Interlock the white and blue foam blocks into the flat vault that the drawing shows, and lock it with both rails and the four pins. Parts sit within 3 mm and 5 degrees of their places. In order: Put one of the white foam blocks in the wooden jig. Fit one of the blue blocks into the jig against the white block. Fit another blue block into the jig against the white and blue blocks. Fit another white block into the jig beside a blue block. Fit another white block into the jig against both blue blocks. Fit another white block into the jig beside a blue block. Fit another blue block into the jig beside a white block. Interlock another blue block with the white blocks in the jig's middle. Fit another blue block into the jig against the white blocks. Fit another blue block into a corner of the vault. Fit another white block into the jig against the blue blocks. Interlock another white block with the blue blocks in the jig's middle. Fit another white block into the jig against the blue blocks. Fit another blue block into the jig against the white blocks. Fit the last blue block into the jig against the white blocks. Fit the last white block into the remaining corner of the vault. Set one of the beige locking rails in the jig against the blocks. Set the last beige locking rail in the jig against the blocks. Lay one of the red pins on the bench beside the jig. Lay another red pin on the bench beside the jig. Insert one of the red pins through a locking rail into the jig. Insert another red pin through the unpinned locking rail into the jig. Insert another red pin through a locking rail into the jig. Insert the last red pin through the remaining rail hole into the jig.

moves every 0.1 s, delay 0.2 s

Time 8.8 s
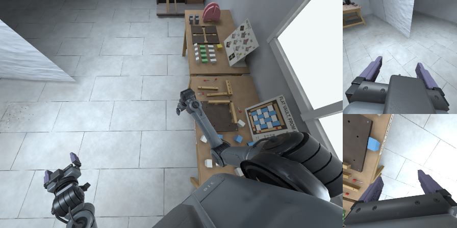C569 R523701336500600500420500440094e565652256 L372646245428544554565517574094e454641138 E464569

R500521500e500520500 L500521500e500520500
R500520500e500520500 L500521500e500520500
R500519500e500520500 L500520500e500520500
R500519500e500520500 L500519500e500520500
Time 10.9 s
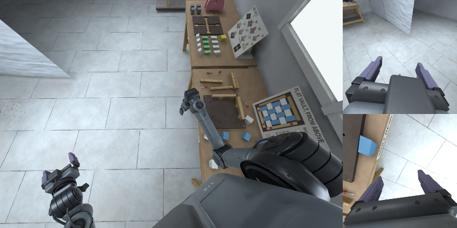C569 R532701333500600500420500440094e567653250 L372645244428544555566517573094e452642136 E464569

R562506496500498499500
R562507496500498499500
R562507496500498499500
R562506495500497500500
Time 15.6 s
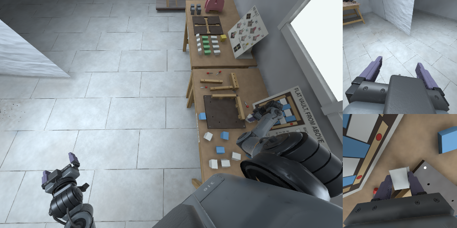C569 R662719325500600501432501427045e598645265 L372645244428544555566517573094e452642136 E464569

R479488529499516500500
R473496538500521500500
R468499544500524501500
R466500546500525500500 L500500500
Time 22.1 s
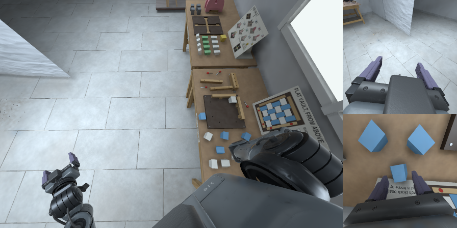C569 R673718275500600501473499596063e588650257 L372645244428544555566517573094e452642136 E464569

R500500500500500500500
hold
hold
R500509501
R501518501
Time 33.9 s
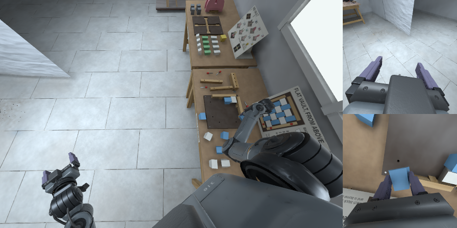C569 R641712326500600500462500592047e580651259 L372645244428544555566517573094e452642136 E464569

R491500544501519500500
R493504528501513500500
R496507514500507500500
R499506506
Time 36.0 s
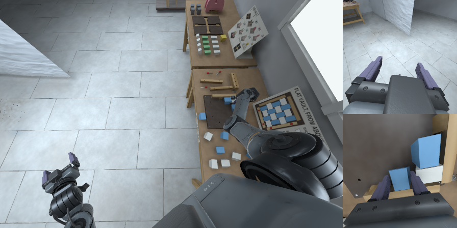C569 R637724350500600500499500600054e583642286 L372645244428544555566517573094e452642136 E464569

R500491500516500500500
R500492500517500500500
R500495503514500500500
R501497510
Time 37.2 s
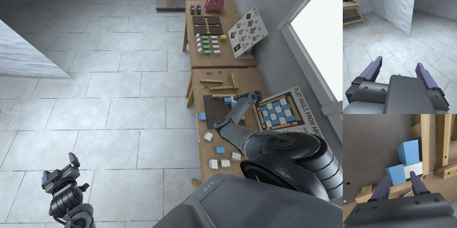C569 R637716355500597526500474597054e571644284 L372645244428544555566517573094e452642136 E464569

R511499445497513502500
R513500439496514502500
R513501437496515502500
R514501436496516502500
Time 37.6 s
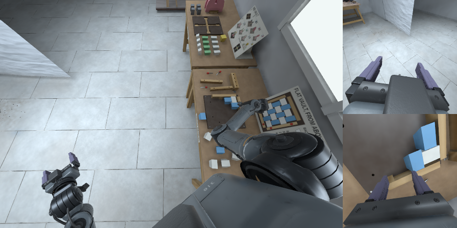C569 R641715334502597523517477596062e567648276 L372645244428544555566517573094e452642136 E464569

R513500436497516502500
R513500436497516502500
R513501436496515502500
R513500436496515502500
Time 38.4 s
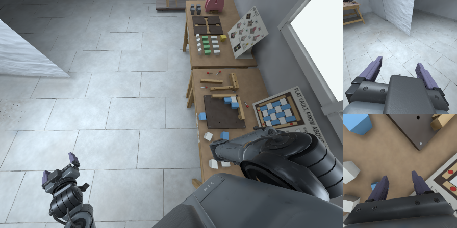C569 R652715281504599512558488580062e564652258 L372645244428544555566517573094e452642136 E464569

R513500436496515502500
R512500436496516502500
R512500437497515502500
R511502443497513502500
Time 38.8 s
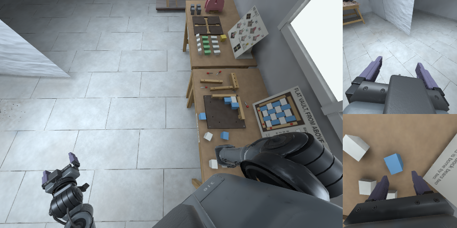C569 R658715249502600505578495562062e569653252 L372645244429544555566517573094e452642136 E464569

R510505452497511501500
R506509467498507501500
R503511482499503501500
R501508492499501500500
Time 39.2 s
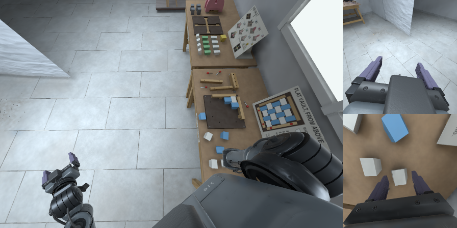C569 R663716226500600501588499547062e578652248 L372645244429544555566517573094e452642136 E464569

R501503498
R500501500
hold
hold
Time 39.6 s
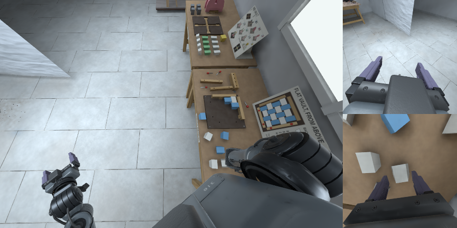C569 R663719223500600500589500545062e580652248 L372645244428544555566517573094e452642136 E464569

R500509500
R501518499
R501520500
R502517500499500500460
R501511500499500500460
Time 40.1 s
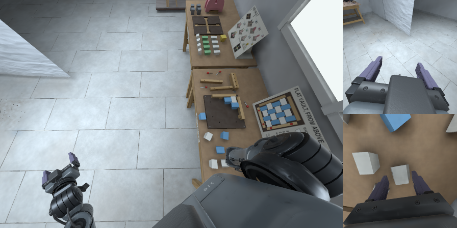C569 R663722223500600500589500545062e582652250 L372645244428544555566517573094e452642136 E464569

R500505499500500499460
hold
R500500500500500500460
R500500500500500500490
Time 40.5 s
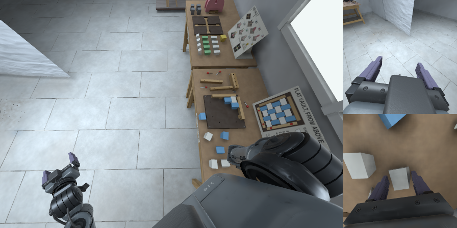C569 R664728222500600500589500545054e584651252 L372645244428544555566517573094e452642136 E464569

R500500500500500500490
R500500500500500500490
R500500500
hold
hold
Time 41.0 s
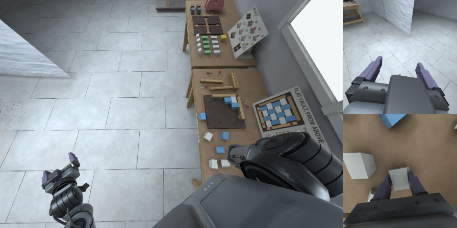C569 R664729222500600500589500545047e584651252 L372645244428544555566517573094e452642136 E464569

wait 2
R500491501
R500481501500500501500
R500470502
R499464504500497500500
R496470515500490500500
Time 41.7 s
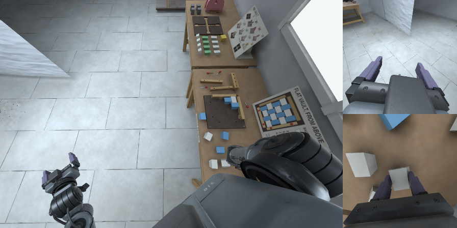C569 R664726223500600500589500546047e582652250 L372645244428544555566517573094e452642136 E464569

R492481528500482501500
R489492541501473501500
R487498551501467500500
R485500556501465500500
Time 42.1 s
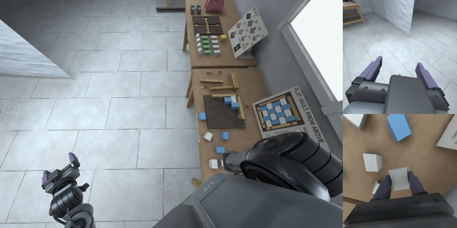C569 R662712229500600499581501558047e576652243 L372645244428544555566517573094e452642136 E464569

R485500557500463500500
R486500557500462500500
R485500557501463500500
R485500558501463500500
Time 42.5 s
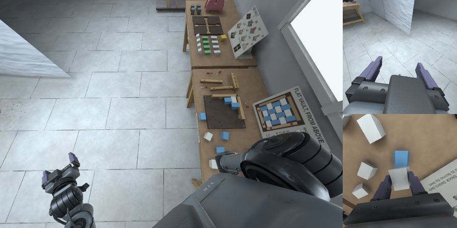C569 R657711250500600500547500588047e568653243 L372645244428544555566517573094e453642136 E464569

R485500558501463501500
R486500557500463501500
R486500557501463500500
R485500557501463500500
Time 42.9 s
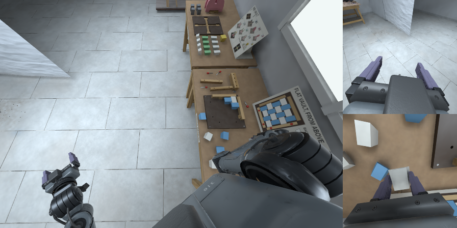C569 R649711278500600499484500599047e567653244 L372645244428544555566517573094e452642136 E464569

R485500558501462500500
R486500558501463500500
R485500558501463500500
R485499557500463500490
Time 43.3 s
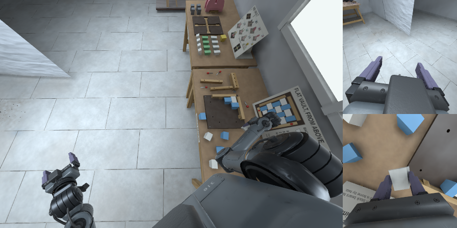C569 R642712304500600499433500574047e572653248 L372645244428544555566517573094e452642136 E464569

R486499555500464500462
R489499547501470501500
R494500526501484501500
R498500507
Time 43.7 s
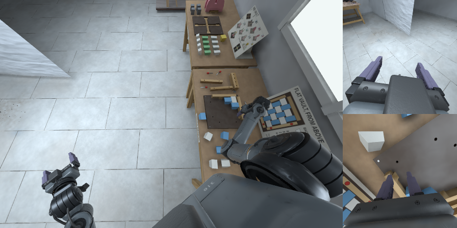C569 R636712329500600499404501526037e579651259 L372645244428544555566517573094e452642136 E464569

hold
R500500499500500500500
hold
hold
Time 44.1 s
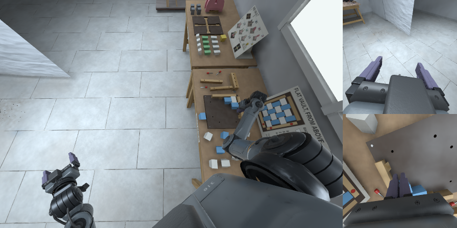C569 R634711335500600500401500512000e581650263 L372645243428544555566517573094e452642136 E464569

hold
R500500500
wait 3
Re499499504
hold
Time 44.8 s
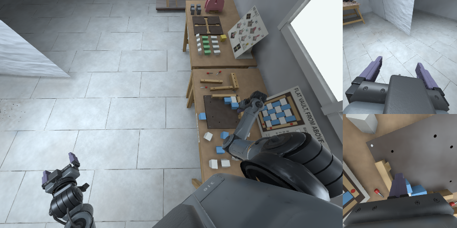C569 R634711335500600500401500512000e581650263 L372645244428544555566517573094e452642136 E464569

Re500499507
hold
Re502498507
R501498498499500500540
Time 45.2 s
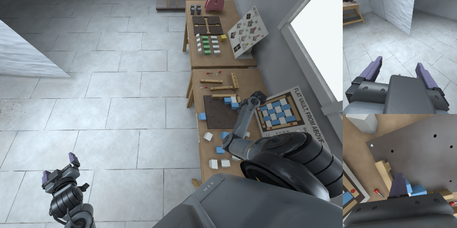C569 R634711335499600500401499512000e580650265 L372645244428544555566517573094e452642136 E464569

R502493496498501500540
R506490487495503501540
R512493473490507503540
R518497459485512504540
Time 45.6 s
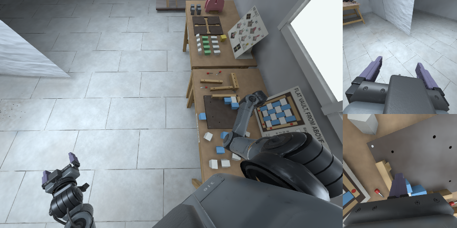C569 R634711335499600499401499512000e582650266 L372645244428543555566517573094e452642136 E464569

R523498447481515505540
R524501443479516506531e538489490
R521510450482514506500e529490497
R516517463488510504500
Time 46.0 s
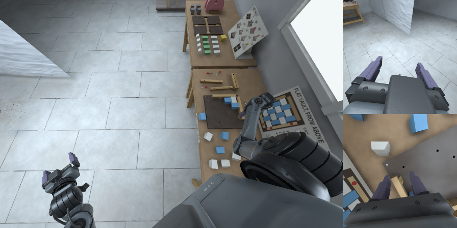C569 R640708321494598482403499526052e594648260 L372645244429544555566517573094e452642136 E464569

R509519478493505502500
R504516490
R502509497
R501504498500500500500
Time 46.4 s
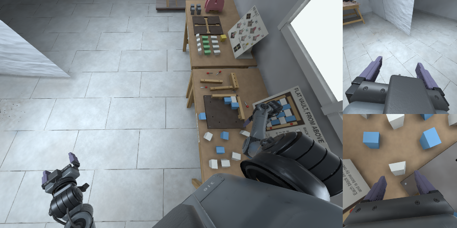C569 R649714301481591462410500544076e602645260 L372645243428544555566517573094e452642136 E464569

hold
hold
hold
hold
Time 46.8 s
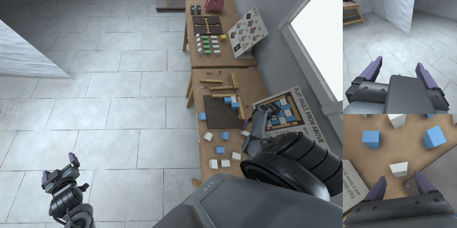C569 R650716300481590461410500544076e602645261 L372645244428544555566517573094e452642136 E464569

hold
R499500500
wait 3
R498506498
R497512495
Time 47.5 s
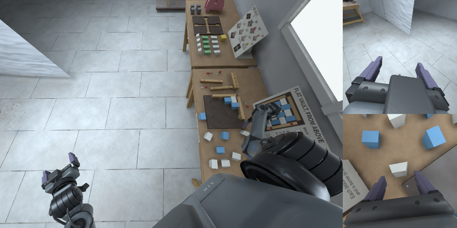C569 R649716300481590461410500544076e601645261 L372645244428544555566517573094e452642136 E464569

R495516492
R496517492
R497516493
R498512495500500500460
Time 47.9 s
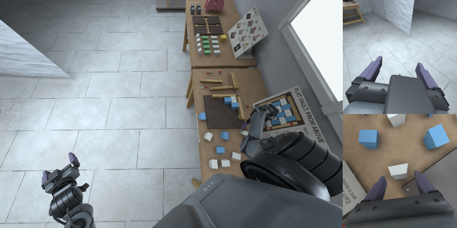C569 R648721298481590461410500544076e599646261 L372645244428544555566517573094e452642136 E464569

R498507497500500500460
R500503499500500500460
R500501499
hold
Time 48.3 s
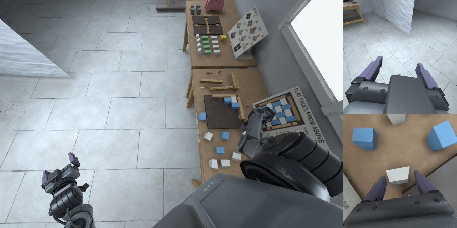C569 R647726295481590461410500544076e597646262 L372645244428544555566517573094e452642136 E464569

R500500500500500500460
R500500500500500500460
R500500500500500500490
R500500500500500500490
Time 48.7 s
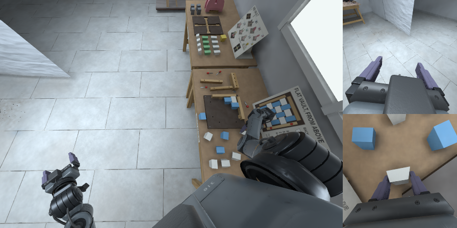C569 R647727295481590461410500544053e597646262 L372645244428544555566517573094e452642136 E464569

R500500500500500500490
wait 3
Re497501495
hold
Re496503493
hold
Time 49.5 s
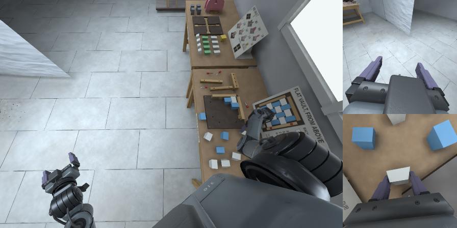C569 R647727295481590461410500544053e597647261 L372645244428544555566517573094e452642136 E464569

hold
R500494500e496502492
R500486500501499499500e495503487
R502487498506499497500
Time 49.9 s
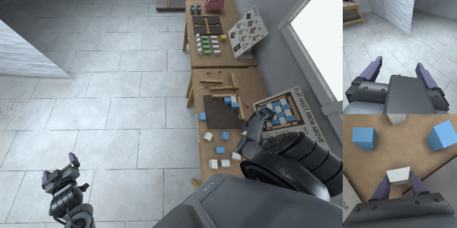C569 R647727295481590461410500544053e596647259 L372645244428544555566517573094e452642136 E464569

R503493498511500495500
R506498497518500491500
R509500496525500488500
R509501495526500487500
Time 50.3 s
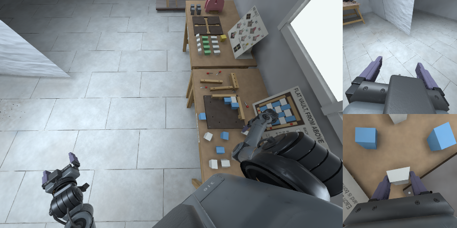C569 R648722295487595473410500543053e591650253 L372645244428544555566517573094e452642136 E464569

R509500496525500487500
R509499497524500488500
R509499496523500488500
R508499496522500489500e480485557
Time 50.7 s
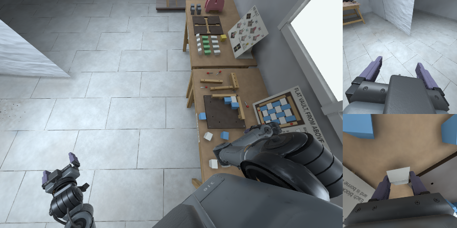C569 R652722293505599512410500543053e569653254 L372645244428544555566517573094e453642136 E464569

R507499496521500489500e499485550
R506499496517501491500e509495517
R503499498514501493500e510506483
R502499497512499494500e510510470
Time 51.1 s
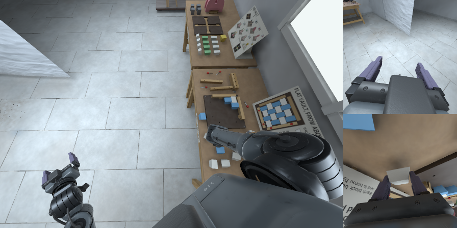C569 R656721291521588542410501543053e559647276 L372645244428544555566517573094e452642136 E464569

R502498498512499495500e510509472
R504498500513500495500e509508474
R504501499512499495500e509506475
R502506497510499496500e508505476
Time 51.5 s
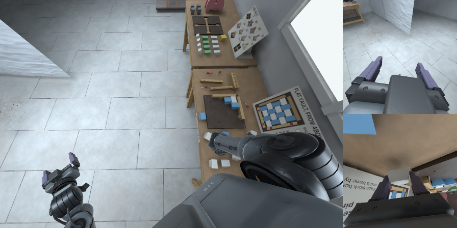C569 R657720290529577557410501544053e562650267 L372645244428544555566517573094e452642136 E464569

R501513498506500498500e506503477
R501518500503500499500e504502480
R500516500e503502485
R500510500500500500520e501501490
